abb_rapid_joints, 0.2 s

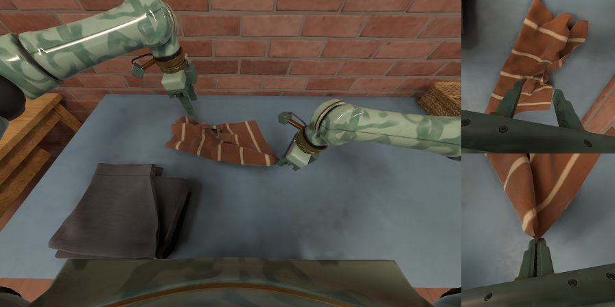R joints 87 54 -91 128 97 -84 42, 416 -161 77, 14 23 -96, 84 -54 -1, 2. L joints 101 31 -84 90 123 -105 2, 558 121 189, 9 -14 -99, 100 1 9, 51. Torso joints 275. Base. Head 0 56. Camera 164 0 497, 56 0 -83, 0 -100 0
T_ROB_R: MoveAbsJ [87.1,54.4,-91.0,128.4,96.6,-83.7,42.2], vmax, fine, tool0;
T_ROB_R: g_MoveTo 1.9;
T_ROB_L: MoveAbsJ [101.0,31.4,-83.8,90.1,123.4,-105.2,2.1], vmax, fine, tool0;
T_ROB_L: g_MoveTo 50.5;
Set_torso [274.8];
Set_base [0.0,0.0,0.0];
Set_head [0.1,56.0];

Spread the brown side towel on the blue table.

T_ROB_R: MoveAbsJ [87.4,51.1,-91.3,127.8,96.1,-84.5,45.2], vmax, fine, tool0;
T_ROB_R: g_MoveTo 0.0;
Set_base [0.0,-13.9,-0.1];
